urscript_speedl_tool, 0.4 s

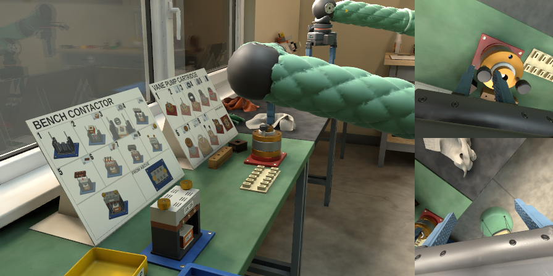R 439 194 1559, 0 100 -1, 87 0 49, 110. L 211 342 1290, 0 100 0, -27 0 -96, 35. Camera 474, 0 30 95, 100 1 0

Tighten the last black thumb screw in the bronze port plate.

speedl(in_tool([0.000, 0.000, 0.000, 0.00, 0.00, 0.00]), a=5) # right
rq_move(0) # right
speedl(in_tool([0.000, 0.000, 0.000, -0.01, -0.01, -2.09]), a=5) # left
rq_move(173) # left
